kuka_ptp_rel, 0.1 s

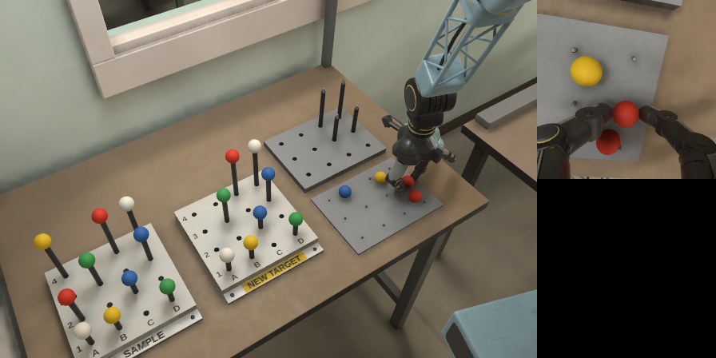R joints -17 40 -12 121 13 19 63, 604 54 832, 2 -5 -100, 38 -92 6, 30, tips 0 -29 176, 30 125 157, 0 24 179, -30 124 157. Torso joints 531. Base. Camera -72 576 1762, 63 -15 -76, -25 -97 -2

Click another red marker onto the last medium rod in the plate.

GRIP(12.7)
SET_thumb({thumb_x 0.0, thumb_y 1.1, thumb_z -1.0})
SET_index({index_x 0.0, index_y -0.9, index_z 0.9})
SET_middle({middle_x 0.0, middle_y -5.1, middle_z -1.9})
